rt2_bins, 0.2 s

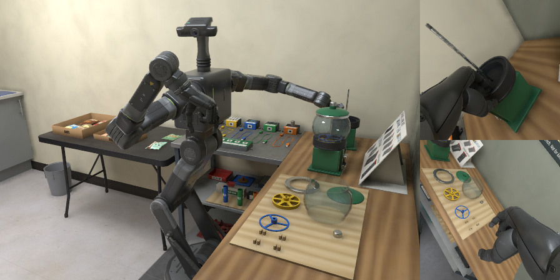R 261 -507 404, 0 0 -100, 88 48 0, 36, tips 15 12 125, 15 81 126, 6 44 74, -10 41 66, -21 39 60. L 525 585 153, 11 27 -96, -41 -86 -29, 4, tips 16 -34 124, 15 -63 125, 7 -45 63, -10 -43 56, -22 -41 51. Base. Camera 742 -1371 718, -44 83 -33, 89 46 -2

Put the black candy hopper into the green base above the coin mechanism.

0 128 128 128 128 128 128 160 128 128 128 128 128 128 128 128 128 128 128 128 128 128 128 128 128 127 128 128 128 255 125 150 140 122 105 144 128 128 128 128 128 128 128 128 128 128 128 128
